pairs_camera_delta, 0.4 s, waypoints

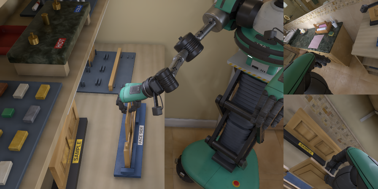R -52 56 967, -14 54 83, -99 -16 -6, 3, tips 15 36 124, 24 53 125, 7 54 124, -10 38 59, -21 39 54. L 351 43 744, 1 73 69, 70 -49 51, 96, tips 15 12 123, 21 -106 124, 4 -106 125, -13 -107 122, -28 -104 102. Base. Camera 1836, 0 -73 -69

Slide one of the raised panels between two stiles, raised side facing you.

R: position x=+0 y=+8 z=+7 rotation rx=-0.2 ry=-0.2 rz=+0.0 grip=-2 thumb thumb_x=+2 thumb_y=+19 thumb_z=-7 index index_x=-2 index_y=-9 index_z=-4 middle middle_x=-1 middle_y=-8 middle_z=-4 ring ring_x=+0 ring_y=+0 ring_z=+0 little little_x=+1 little_y=+0 little_z=+0 | L: position x=+0 y=+0 z=+0 | base forward=+0 left=+0 turn_left=+0.0
